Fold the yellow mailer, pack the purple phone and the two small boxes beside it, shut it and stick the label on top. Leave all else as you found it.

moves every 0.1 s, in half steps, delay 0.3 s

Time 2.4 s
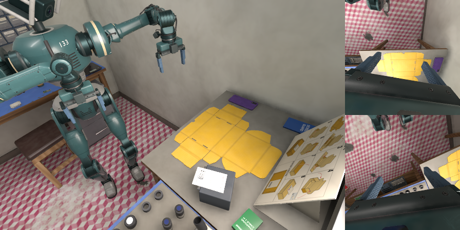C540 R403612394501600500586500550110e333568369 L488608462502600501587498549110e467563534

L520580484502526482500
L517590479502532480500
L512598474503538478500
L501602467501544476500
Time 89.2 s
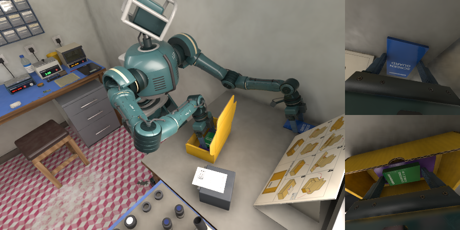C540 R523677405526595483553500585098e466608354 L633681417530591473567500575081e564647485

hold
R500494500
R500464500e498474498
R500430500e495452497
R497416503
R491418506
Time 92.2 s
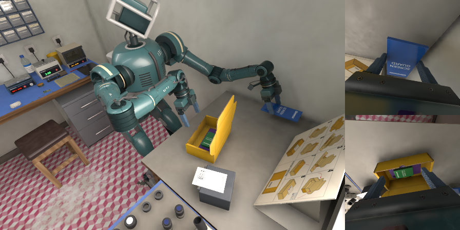C540 R502652420526595483552501586098e445594367 L606665439531591473566500575080e544648505

B499492506
B496485509
B492479512
B489474515
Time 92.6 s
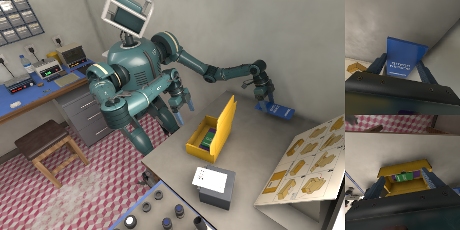C540 R499652421526595484551501586098e442594368 L603666442531591474565500576080e540648507

B487470518
B486468520
B486466521
B486465522
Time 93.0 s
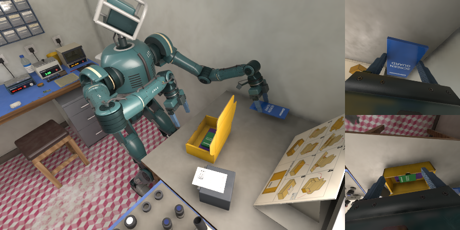C540 R491652419527595485547501588098e437594363 L595666443532591475562500579080e529648506

B486464522
B486465521
B487468520
B488471518
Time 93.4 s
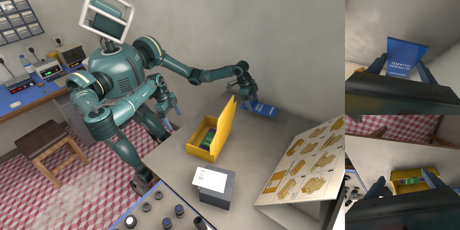C540 R481652415528595487541500591098e431594356 L583666446534591477556500583080e513648504

R500500500 B490475515
B492479513
B494484510
B496490506
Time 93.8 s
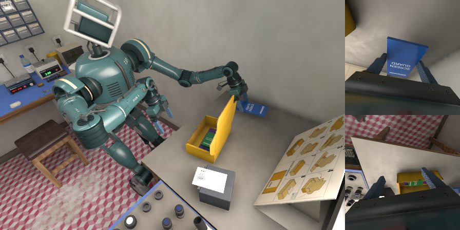C540 R473652411529595488536500593098e426594349 L572666448535591479552500586080e500648502

hold
hold
hold
hold
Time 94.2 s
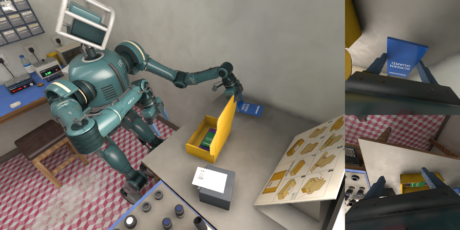C540 R470652409529595489534500594098e424594346 L569666448536591480550500587080e495648501

hold
hold
R521486478500486498497 L476494534500516500500
R544472456500472498500 L449486565500532500500
R554472446500466498497 L436482570500538500500
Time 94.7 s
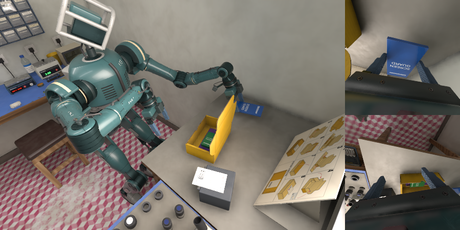C540 R470652409529595489534500594098e424594346 L569666448535591480550500587080e495648501

R559478443498464498500 L435482556500538500500
R562482438499464496497 L434482539502540500500
R562480438501462496500 L435482525502540502500e488500555
R562478438501462496497 L436482511500540502500e495486560
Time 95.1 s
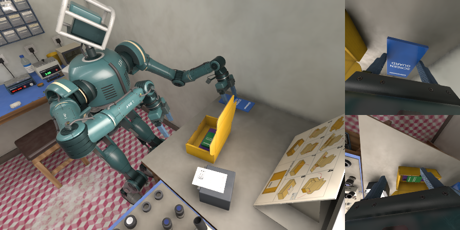C540 R481647399532595496511500599092e417594341 L557662461530591471570500571080e491653517

R564476438501462496500 L438484501500540502500e499474561
R564474438500462498497 L440484491500540502500e504468550
R562472438499460496500 L443486480500538502500e508472530
R562470438499462496497 L449486469500538500500e513474515
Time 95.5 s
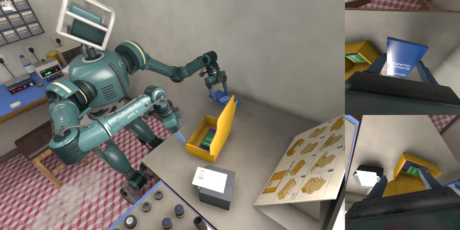C540 R495642385534594506483499599086e414596339 L544658464520591464588500548080e489650529

R564470438501462496500 L453488461500538500500e515478499
R564476440501462496497 L457488452500538500500
R557484445501464496500 L461490443500538502500e521488468
R534494464500478498497 L465494435500540502500e527482461
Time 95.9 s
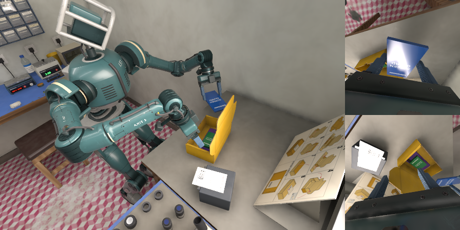C540 R509635371532593517456499590080e419596342 L532655458509591460598499521080e491645533

L472496431500538500500e525486448
R502500498498500500497 L478496422500538500500
R500500498498500500500 L485500415500538500500
R500500500498500500497 L495506409498538500500
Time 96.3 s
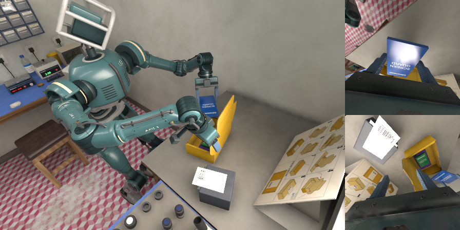C540 R517633364530593523441499581074e426597348 L525654444497591460600500492080e496642524

L501512406498536500500
R500500500500500500497 L512522406500536500500
L520528414500534500500
R500502500500500500497 L517520448498520498500
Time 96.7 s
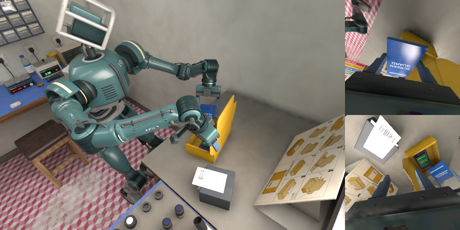C540 R517633364530593522441500581068e426596348 L523655425485591462593500463080e500639505

R500500500 L508508483498506498500
R500498502500500500497
hold
R500500500500500500497
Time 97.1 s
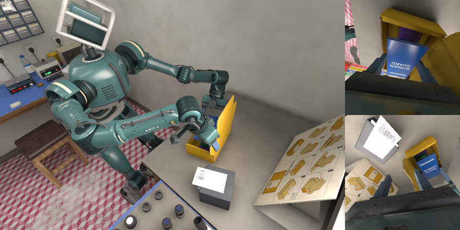C540 R517633364530593522441500581062e426597348 L526659413479591465586500448080e501635492

hold
R502500500500500500497
L502500502
R502500500500500500497
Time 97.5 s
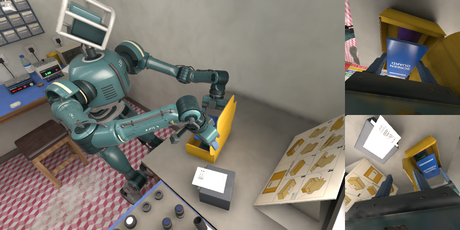C540 R517633364530593522441500581056e426597348 L526659413479591465586500449080e501636493

hold
R500500500500500500497
hold
R498500500500500500497
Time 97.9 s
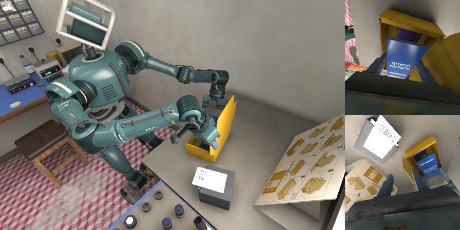C540 R517633364530593522441500581050e426597348 L526659413479591465586500449080e501636493

hold
R500500500500500500497
hold
R500500502500500500497
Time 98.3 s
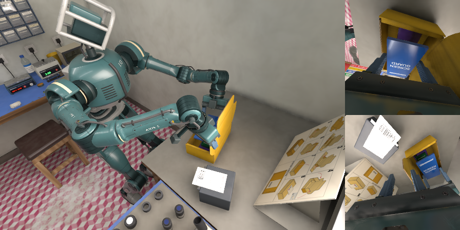C540 R517633364530593522441500581044e426597348 L526659413479591465586500449080e501636493

R500500500
R500500500500500500497
L501516496
L502538492500502500500
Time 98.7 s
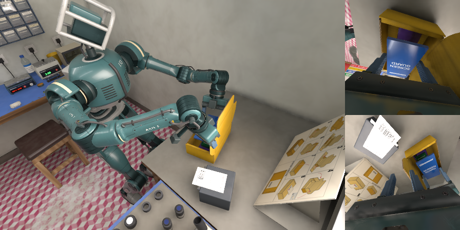C540 R517633364530593522441500581038e426597348 L526659413479591465586500449080e501636493

L502552492
L501552496
L500544500
L498532500500500500509
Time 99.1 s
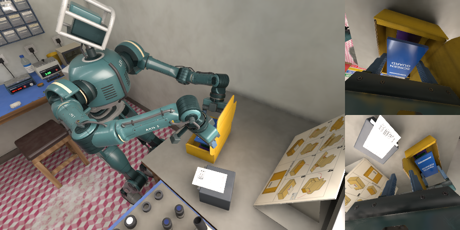C540 R517633364530593522441500581035e426597348 L527666412479591465585500448080e500638492

L498520500
hold
hold
hold
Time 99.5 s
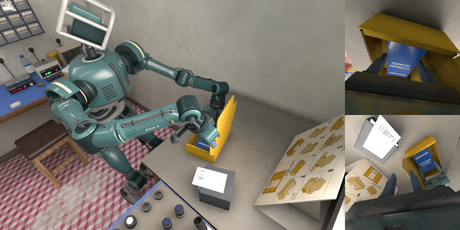C540 R517633364530593522441500581035e426597348 L526673412479591465585500448080e498641493

hold
hold
hold
hold
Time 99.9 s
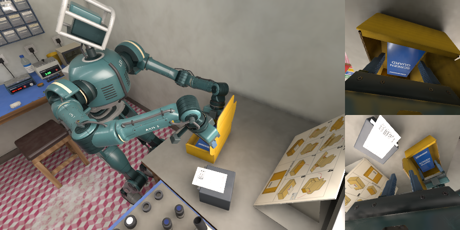C540 R517633364530593522441500581035e426597348 L526673412479591465585500448089e498641493

L500480500
L500452500
L498434502
L493432505500500500497
L482448525498496502500
L474466554495490503497
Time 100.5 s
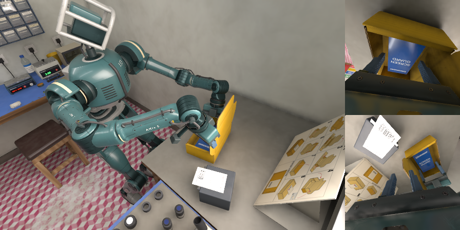C540 R517633364530593522441500581035e426597348 L526667412479591465585500448089e500638492

L483480572495486505500
L500482578493484505497
L525480573493484505500
L545476567493484505497
